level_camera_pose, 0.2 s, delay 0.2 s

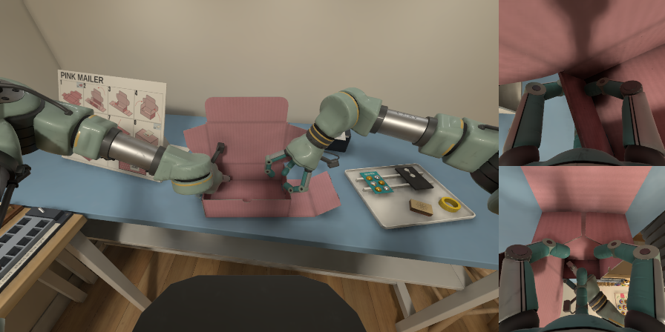R 83 405 403, -48 88 1, -43 -22 -88, 40, tips 0 -27 130, 23 14 131, -26 15 132. L -121 460 454, -3 75 66, 100 0 4, 5, tips 0 12 131, 7 -6 130, -6 -7 131. Base. Head 0 41. Camera 478, 0 66 75, 100 0 0
R521601351452588501457478412040t500500500i500500500m500500500 L470615364497575566600500504005t500500500i500500500m500500500 B500500500 E500500

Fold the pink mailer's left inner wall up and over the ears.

R521604350452587500457476413044t500497502i503500502 L470619364498574567600500503001t500499500i498503499m499503499
